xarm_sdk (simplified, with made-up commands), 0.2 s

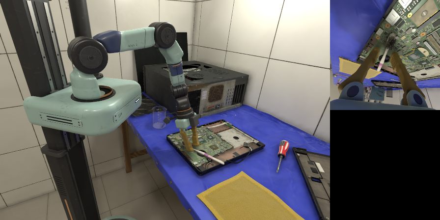R 324 195 803, 32 -13 -94, 37 93 0, 28. Camera 386 -390 1235, -26 86 -44, 95 30 1
arm.set_servo_cartesian([323.6, 195.3, 803.2, 180.0, 20.0, 158.0])
arm.set_gripper_position(242)

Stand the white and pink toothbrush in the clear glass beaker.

arm.set_servo_cartesian([325.3, 194.5, 800.1, 179.8, 20.1, 157.9])
